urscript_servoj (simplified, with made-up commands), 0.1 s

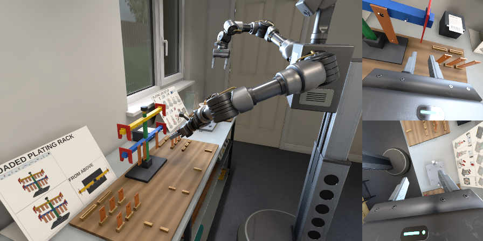R joints 130 44 -125 86 -68 44 50, 561 -339 476, 3 38 -92, 100 -8 1, 76. L joints 67 28 -102 86 -14 -54 112, 693 176 141, 80 -1 -61, -2 -100 0, 31. Torso joints 851. Base. Camera 260 1186 654, 33 -87 -36, -93 -36 1
right: servoj([2.2751, 0.7717, -2.1884, 1.5052, -1.1796, 0.7684, 0.8727])
right: rq_move(78)
left: servoj([1.1759, 0.4925, -1.7859, 1.5015, -0.2505, -0.9413, 1.9612])
left: rq_move(184)
set_torso([0.851])
set_base([0.000, 0.000, 0.0000])

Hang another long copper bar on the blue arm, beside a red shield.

right: servoj([2.2778, 0.7703, -2.1891, 1.5025, -1.1821, 0.7718, 0.8708])
left: servoj([1.1487, 0.3599, -1.7773, 1.4442, -0.2596, -1.0252, 1.9783])
set_torso([0.849])
set_base([0.000, 0.000, -0.0006])
